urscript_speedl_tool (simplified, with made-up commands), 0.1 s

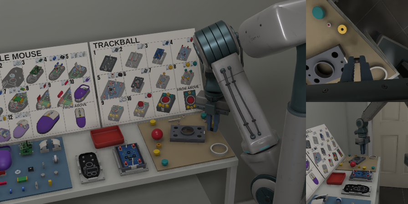R 181 989 1389, -1 100 0, 91 0 -41, 11. Camera 1857, -1 54 84, 100 2 0

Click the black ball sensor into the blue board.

speedl(in_tool([-0.154, -0.147, -0.016, 0.00, 0.00, -0.50]), a=5)
rq_move(255)
